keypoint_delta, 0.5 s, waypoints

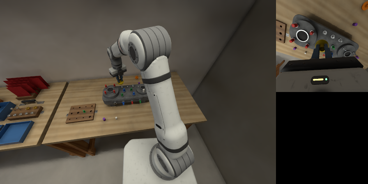R -137 512 556, 1 100 0, 79 0 62, 16. Base. Head -3 49. Camera 725, 0 76 65, 100 0 0

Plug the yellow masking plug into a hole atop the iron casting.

R417520472514499510488500490 B500500500 E501500
